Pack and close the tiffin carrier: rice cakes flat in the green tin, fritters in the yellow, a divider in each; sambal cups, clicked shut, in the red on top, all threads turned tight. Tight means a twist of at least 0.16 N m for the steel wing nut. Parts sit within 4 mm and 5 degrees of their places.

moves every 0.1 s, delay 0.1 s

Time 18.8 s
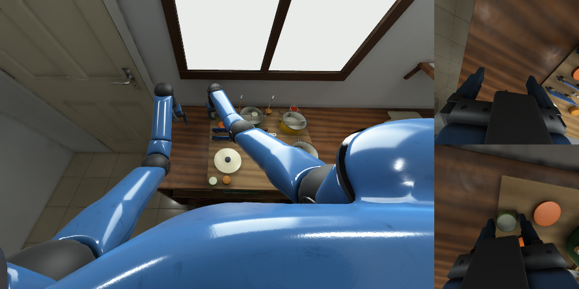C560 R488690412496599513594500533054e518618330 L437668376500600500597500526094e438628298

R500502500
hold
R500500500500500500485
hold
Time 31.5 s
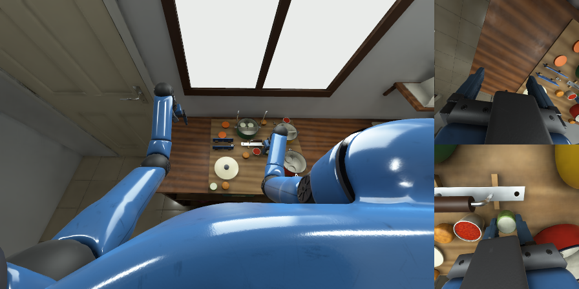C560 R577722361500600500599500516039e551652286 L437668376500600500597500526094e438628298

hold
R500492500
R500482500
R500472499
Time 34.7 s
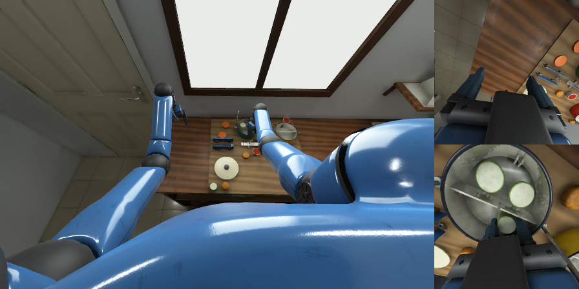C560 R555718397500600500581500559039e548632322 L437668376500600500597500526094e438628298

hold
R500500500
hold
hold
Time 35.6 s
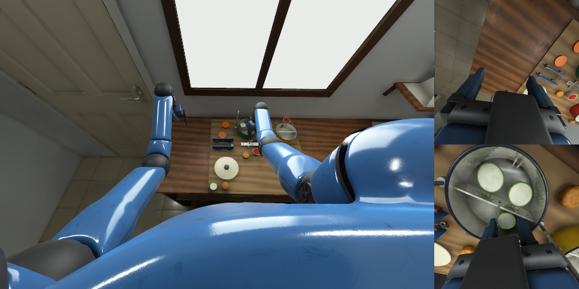C560 R555713397500600500581500559044e548634319 L437668376500600500597500526094e438628298

R500477499500499500500
R499480498
R495486493500498500500
R489492485500497500500
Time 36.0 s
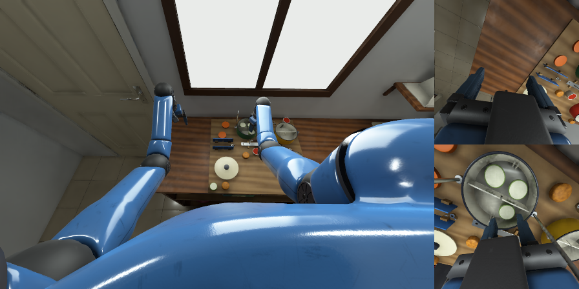C560 R555705397500600500580500559044e548636317 L437668376500600500597500526094e438628298

R482497474500497500500
R476500465500496500510
R471502458500495500500
R468503454500494500500
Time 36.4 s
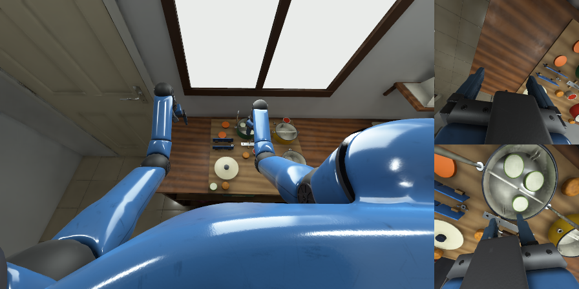C560 R546703384500600501577500564044e543646301 L437668376500600500597500526094e438628298

R466504453499494500500
R466505453499495500500
R467505453499495500500
R467505453500494501500
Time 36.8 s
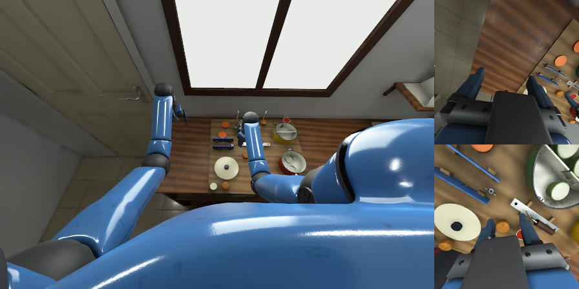C560 R532704363500600501571499570054e540653282 L437668376500600500597500526094e438628298

R467504453500494501500
R467504452499494500500
R467504452499494500500
R467504453500495501500
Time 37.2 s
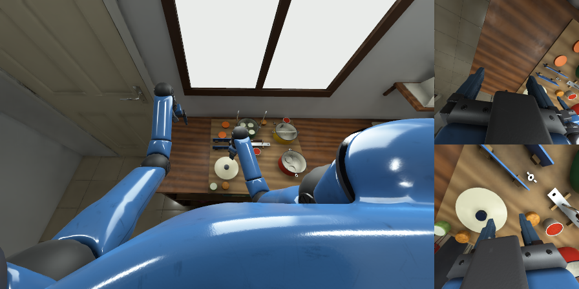C560 R517706343501600501564499577054e542656265 L437668376500600500597500526094e438628298

R467504453500495501500
R467505453499494500500
R467505454499494500500
R468504455499495501500
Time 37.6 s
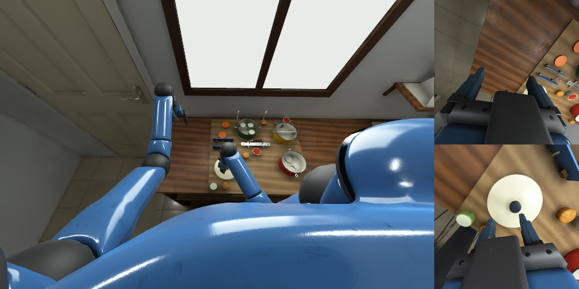C560 R503708322501600501558499582054e548655255 L437668376500600500597500526094e438628298

R471503460500496501500
R475503466500496501500
R482503475499497501500
R488502485499498501500
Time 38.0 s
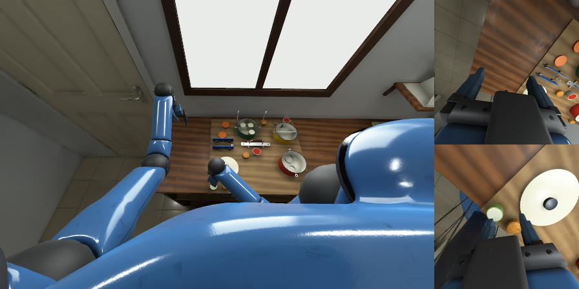C560 R491709305500600501552499585054e552655253 L437668376500600500597500526094e438628298

R494501493
hold
hold
hold
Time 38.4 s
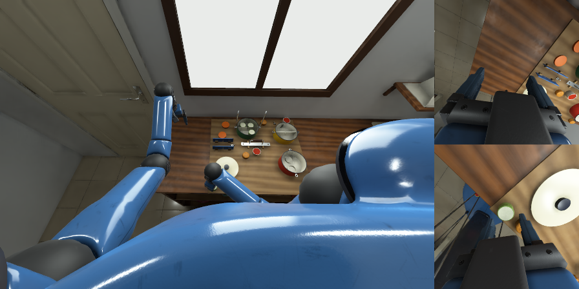C560 R489709303500600500551500586054e553655254 L437668376500600500597500526094e438628298

hold
hold
R499500500
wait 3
R500507499
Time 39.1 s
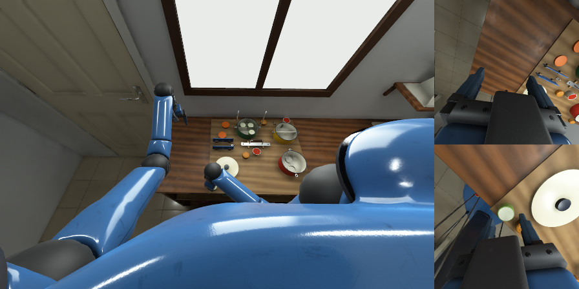C560 R489709303500600500551500586054e553655254 L437668376500600500597500526094e438628298

R500515499
R500520498
R500522499
R500520500
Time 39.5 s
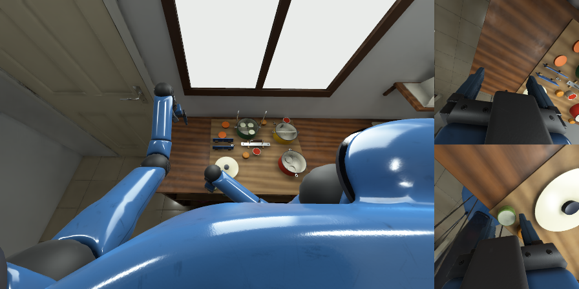C560 R489718302500600500551500586054e553655254 L437668376500600500597500526094e438628298

R500515500500500500500
R500508500
hold
hold
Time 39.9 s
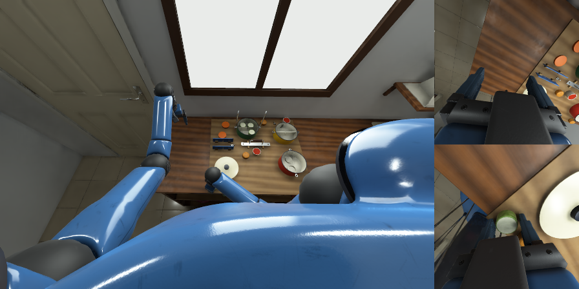C560 R489722302500600500551500586054e552655254 L437668376500600500597500526094e438628298

R500499499500500500485
hold
R500500500
hold
hold
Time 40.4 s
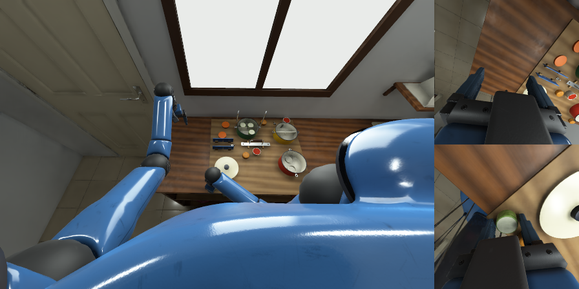C560 R489722302500600500551500586044e552655254 L437668376500600500597500526094e438628298

hold
hold
hold
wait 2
R500492500
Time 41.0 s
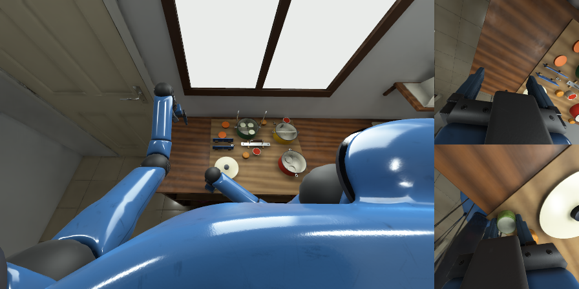C560 R489722302500600500551500586040e552655254 L437668376500600500597500526094e438628298

R500485500
R501487500
R501494500
hold
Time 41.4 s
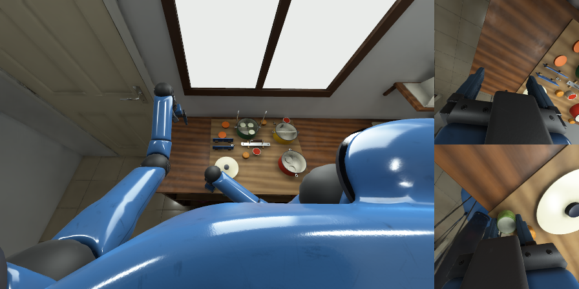C560 R489718302500600500551500586039e553655254 L437668376500600500597500526094e438628298

hold
R500496501500501500500
R502492504500502500500
R506490512500506500500
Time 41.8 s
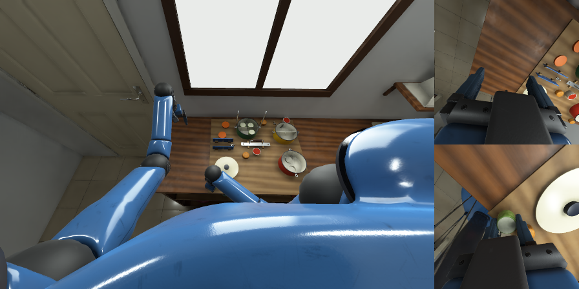C560 R489716303500600500552500585039e553655254 L437668376500600500597500526094e438628298

R511490520500510500500
R516491530500515500500
R520492537500519500500
R524492543500522499500
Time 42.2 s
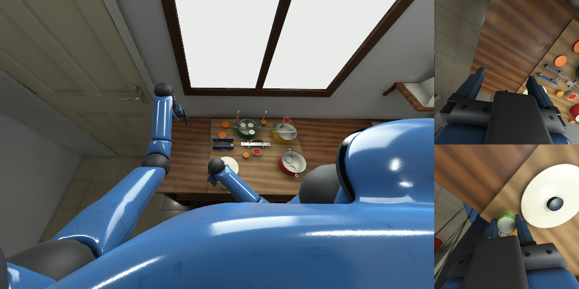C560 R495712313499600500567500575039e548655255 L437668376500600500597500526094e438628298

R526491548500524499500
R527491549501525499500
R527491549501525499500
R527491549500525500500
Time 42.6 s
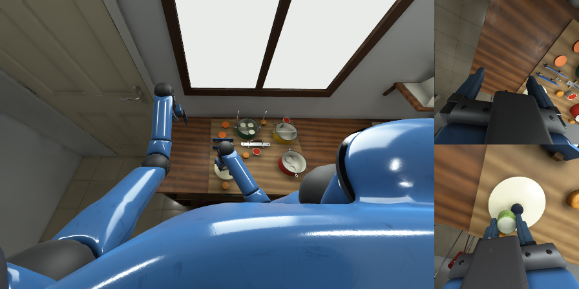C560 R506708334500600500589500546039e541656264 L437668376500600500597500526094e438628298

R527491550500525500500
R527491549501525499500
R526490549501525499500
R526491549500525499500
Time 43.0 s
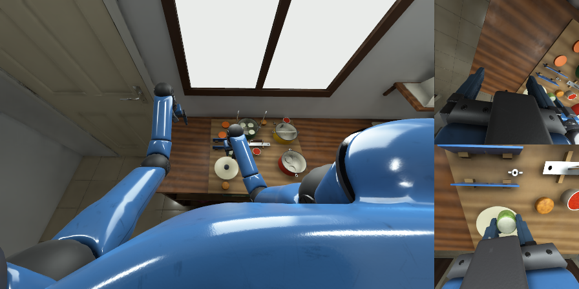C560 R516705353500600500599500514039e539654277 L437668376500600500597500526094e438628298

R527491550500525499500
R527490550501524500500
R526490548501524500500
R524492545500523500500
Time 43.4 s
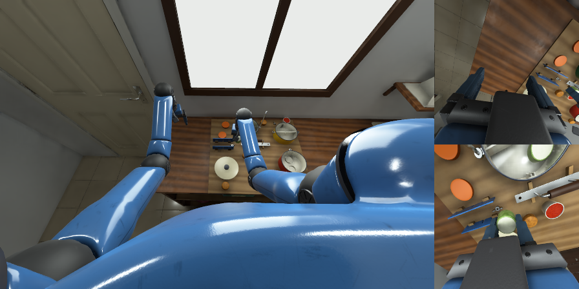C560 R530701377500600500596500472039e539646301 L437668376500600500597500526094e438628298

R522494541500521500500
R518498534501517499500
R514502525501513499500
R508506514501507500500
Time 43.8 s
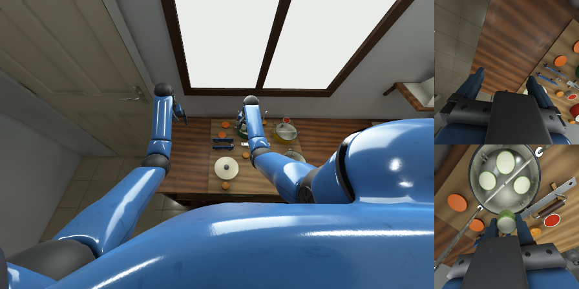C560 R538700394500600499584499446039e541637316 L437668376500600500597500526094e438628298

R503508506501503500500
R501506502
hold
hold
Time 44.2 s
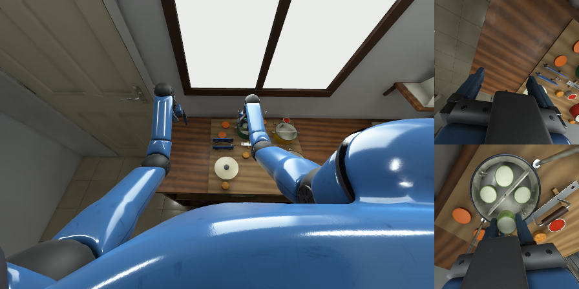C560 R540702397500600500581500442039e542636318 L437668376500600500597500526094e438628298

hold
R500507499
R500515498
R500519498500501500500
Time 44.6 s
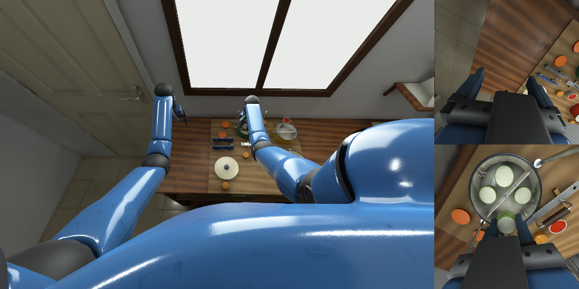C560 R540706397500600500581500442039e542636318 L437668376500600500597500526094e438628298

R500521499
R500521500
R500520501
R500515501
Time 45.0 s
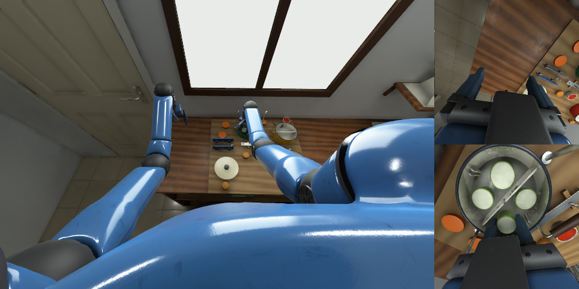C560 R540714397500600500581500441039e542635319 L437668376500600500597500526094e438628298

R499510500500500500504
R499504500
hold
hold
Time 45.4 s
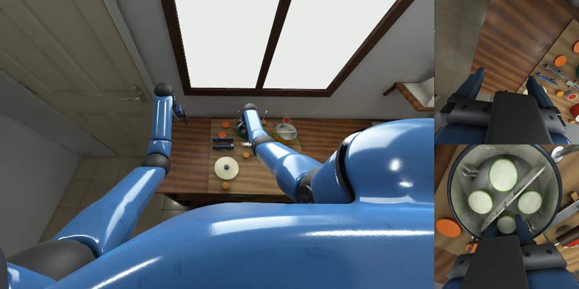C560 R540718397500600500581500441043e541632322 L437668376500600500597500526094e438628298

hold
R500500500
hold
hold
hold
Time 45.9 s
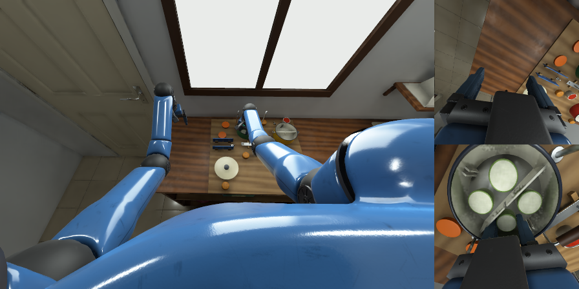C560 R540718397500600500581500441043e542632322 L437668376500600500597500526094e438628298

R500492499
R500484499
R500478500
R499476499500498500500
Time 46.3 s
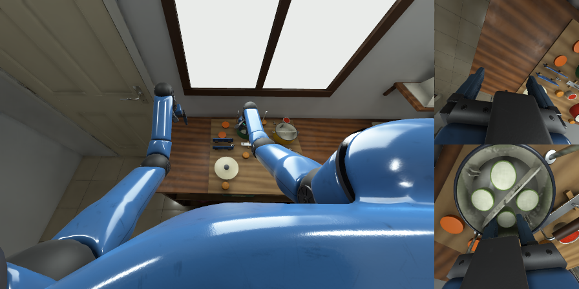C560 R540712397500600500581500441043e541635319 L437668376500600500597500526094e438628298

R495479495500492500500
R489483490500486500500
R484485485500478500500
R479484481500471500487
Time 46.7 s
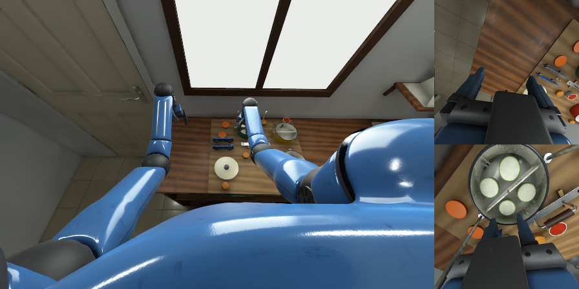C560 R536704393500600500591500459043e540639313 L437668376500600500597500526094e438628298

R476483477499467500500
R473482475499464500500
R474482475500464500500
R476484477500466500500
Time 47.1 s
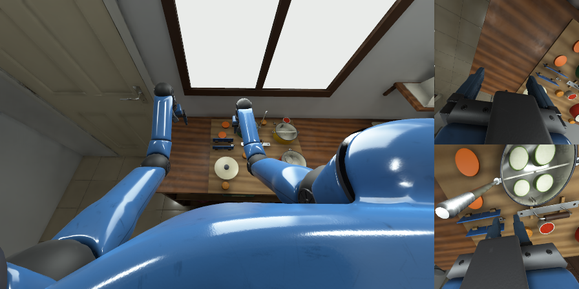C560 R525696383500600501599500511030e537645304 L437668376500600500597500526094e438628298

R479486480499470500500
R482489484499476500500
R488492489500484500500
R493495493500490500500
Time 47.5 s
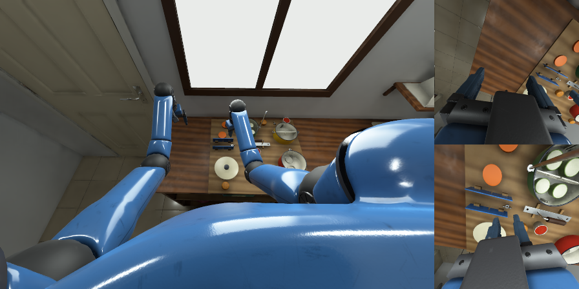C560 R517691376500600500590500544030e535647299 L437668376500600500597500526094e438628298

R496497497499494500500
hold
R500500500
hold
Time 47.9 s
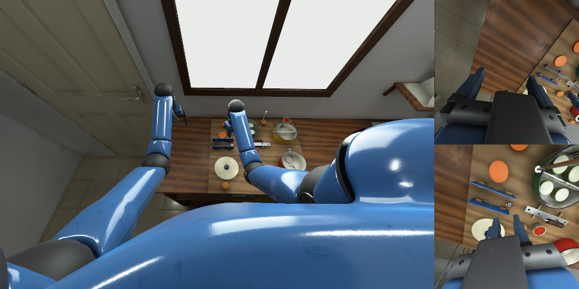C560 R516690375500600500586500550030e534647298 L437668376500600500597500526094e438628298

hold
R499502499500496500500
R497505497500491500500
R496509496500484501500
R495512495500478501500
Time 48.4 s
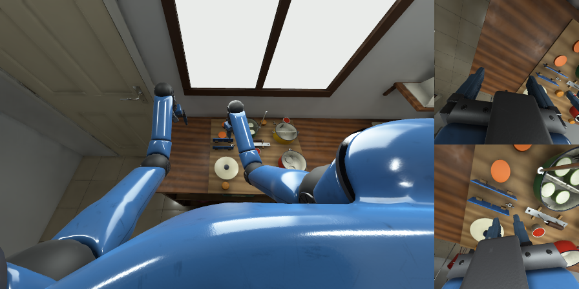C560 R515692374500600500583500556030e534647298 L437668376500600500597500526094e438628298

R493515493500472500500
R492518491500468500500
R491519491501467500500
R491518492501467500500
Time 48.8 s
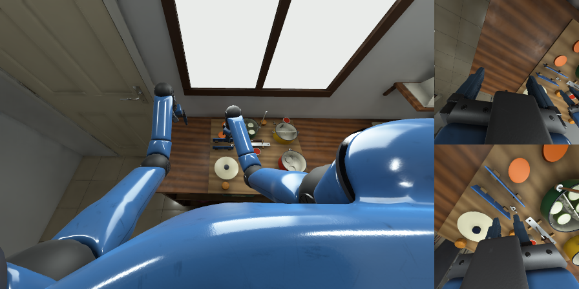C560 R513698371500600499554501584030e534649295 L437668376500600500597500526094e438628298

R493516493500471500500
R494512494500476500500
R496508496500483500500
R498506497500489500500
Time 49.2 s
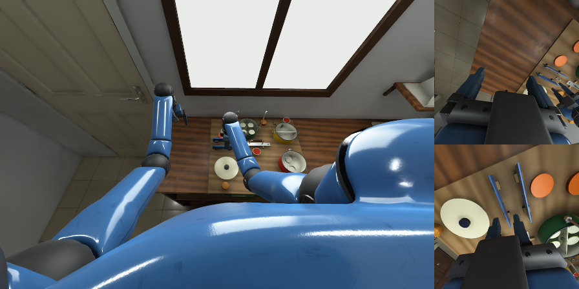C560 R509706368500600500509500600030e533650292 L437668376500600500597500526094e438628298

hold
hold
hold
R499505500500500501500
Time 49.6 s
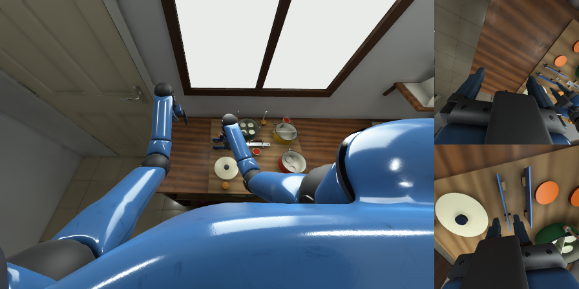C560 R509707368500600500503500600030e533650291 L437668376500600500597500526094e438628298

R499510500500499500500
R500514500500499500500
R500516500
R500515500
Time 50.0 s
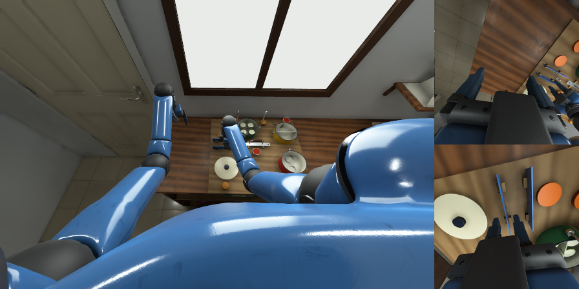C560 R508711368500600500501500600030e533650292 L437668376500600500597500526094e438628298

R500510500
R500505499
hold
hold
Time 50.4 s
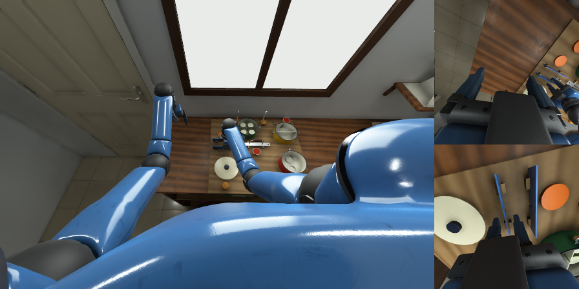C560 R508716367499600500502500600030e533650292 L437668376500600500597500526094e438628298

R500499500500500500470
hold
hold
R500500500
hold
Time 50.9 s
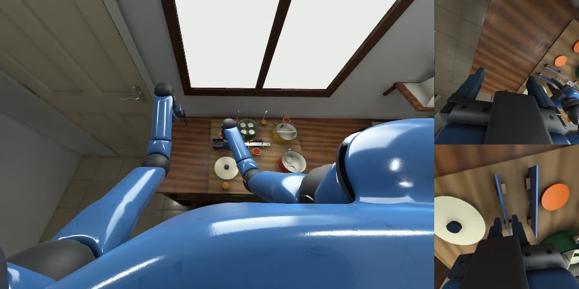C560 R508716368499600500502500600018e533650292 L437668376500600500597500526094e438628298

hold
hold
hold
R500492500
R500485500
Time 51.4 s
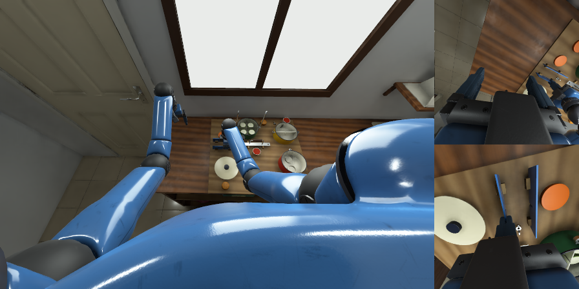C560 R508715368499600500501500600002e533650292 L437668376500600500597500526094e438628298

R500484500500501500500
R500485500500504500500
R503486500500507500500
R506487502500511500500
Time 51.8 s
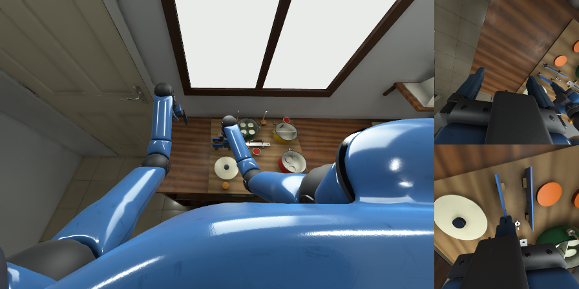C560 R508709368499600500506500600002e533650291 L437668376500600500597500526094e438628298

R514487504500516500500
R523486508500520500500
R532486511500525500500
R540484514500529499500
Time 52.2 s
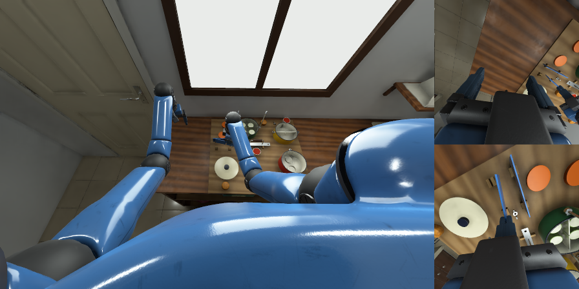C560 R516703370499600500532500595002e536650293 L437668376500600500597500526094e438628298

R545483516500533499500
R547483518500536500500
R544486522500537500500
R537491527500537499500
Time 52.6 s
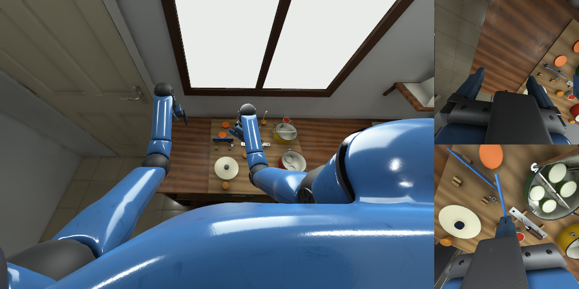C560 R536696378499600501575500566002e541647300 L437668376500600500597500526094e438628298

R527497532500535499500
R518502534500532500500
R510505532500527500500
R503506528500521500500
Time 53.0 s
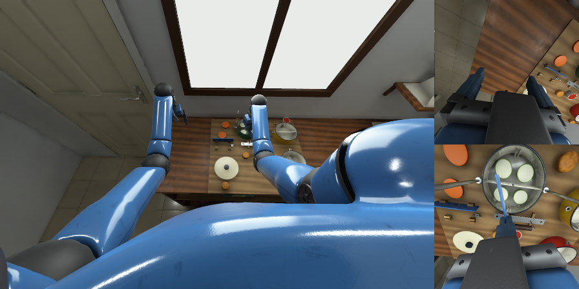C560 R547695392500600499598500521002e545639314 L437668376500600500597500526094e438628298

R500504520501514499500
R500502512501509499500
R500501505
hold
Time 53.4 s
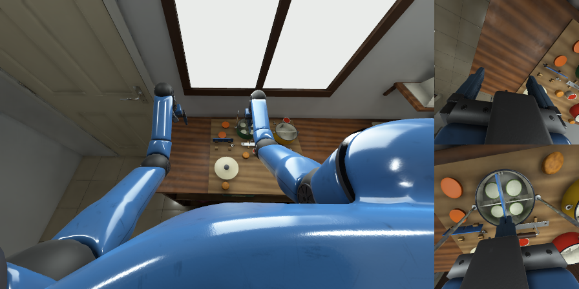C560 R547697400501600500600499501002e545634320 L437668376500600500597500526094e438628298

hold
hold
R499501500500501501500
R499504501
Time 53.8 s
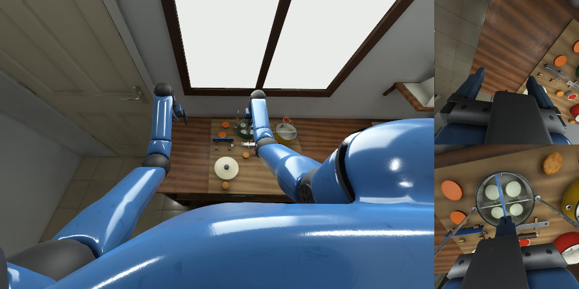C560 R547697400501600500600499501002e545634320 L437668376500600500597500526094e438628298

R500505501
R500505500
R500505500501500500500
R500505500
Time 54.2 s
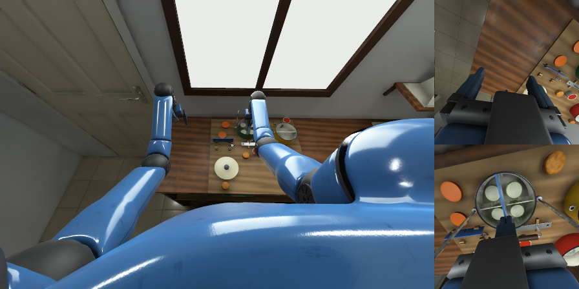C560 R547700400500600500600500500002e545634320 L437668376500600500597500526094e438628298

R500505500
R500505500
R500505500
R500505500
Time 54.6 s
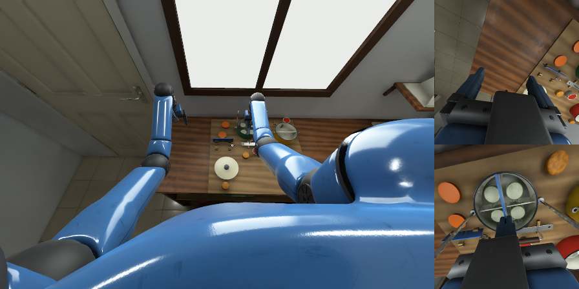C560 R547702400500600500600500500002e545633321 L437668376500600500597500526094e438628298

R500504500
R500505499
R500505499
R500499500
